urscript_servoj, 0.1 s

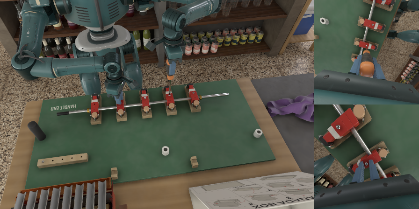R joints 76 15 -87 95 -103 91 18, 422 1 891, 0 0 -100, 88 -48 1, 16. L joints 94 48 -80 103 -85 102 -40, 453 218 1043, 0 0 -100, -100 10 0, 29. Torso joints 395. Base. Camera 1068 -27 1655, -59 18 -79, 29 96 0
servoj([1.3324, 0.2601, -1.5114, 1.6545, -1.8051, 1.5906, 0.3170]) # right
rq_move(218) # right
servoj([1.6407, 0.8437, -1.4009, 1.7971, -1.4752, 1.7771, -0.7021]) # left
rq_move(188) # left
set_torso([0.395])
set_base([0.000, 0.000, 0.0000])

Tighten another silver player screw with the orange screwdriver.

servoj([1.3635, 0.2641, -1.5426, 1.6529, -1.7703, 1.5648, -0.2224]) # right
servoj([1.6666, 0.8474, -1.4265, 1.8018, -1.4662, 1.7634, -0.1599]) # left
rq_move(255) # left
set_torso([0.393])
